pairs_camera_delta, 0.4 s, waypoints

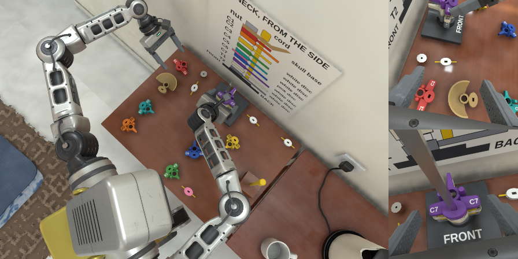R 111 -109 1058, 46 -38 80, 77 62 -14, 94. L -79 -262 1032, 50 60 62, -66 73 -17, 80. Base. Camera 1117, 0 -23 -97

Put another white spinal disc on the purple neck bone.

R: position x=-12 y=+107 z=-71 rotation rx=-4.6 ry=-2.9 rz=+6.4 | L: position x=+73 y=+67 z=+72 rotation rx=+2.2 ry=-5.6 rz=-10.3 grip=-1 | base forward=+0 left=+0 turn_left=+0.0
